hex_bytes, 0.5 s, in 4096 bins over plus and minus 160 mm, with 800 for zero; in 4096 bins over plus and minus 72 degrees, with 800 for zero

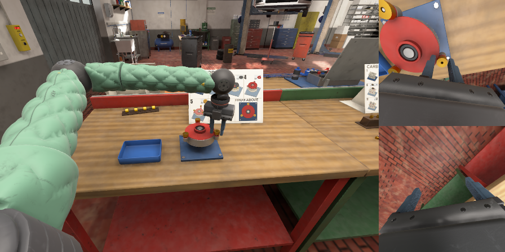R 786 280 141, 0 100 0, -86 0 51, 110. L 112 392 577, -1 100 0, 93 1 -38, 31. Head 31 32. Camera 503, 0 54 84, 100 1 0

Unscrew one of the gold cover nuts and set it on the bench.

8008018008008008000008048067FB807804E86B70800800
